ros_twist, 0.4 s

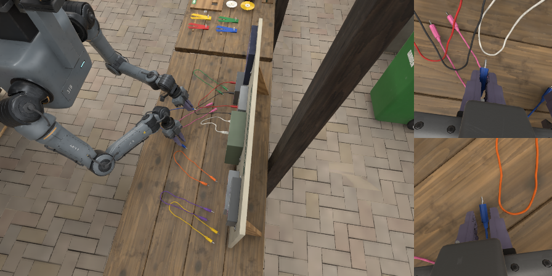R 484 -22 48, 44 -24 -87, -47 -88 0, 22. L 505 155 124, 50 -1 -87, -1 -100 0, 11. Base. Camera 716 -617 1242, -7 47 -88, 99 15 0

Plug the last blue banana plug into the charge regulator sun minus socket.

right_twist: {linear: {x: 0.011, y: -0.004, z: -0.065}, angular: {x: 0.00, y: 0.00, z: -0.04}}
right_gripper: {position: 0.022}
left_twist: {linear: {x: 0.000, y: 0.000, z: 0.000}, angular: {x: 0.00, y: 0.00, z: 0.00}}
left_gripper: {position: 0.000}
cmd_vel: {linear: {x: 0.000, y: 0.000}, angular: {z: 0.000}}
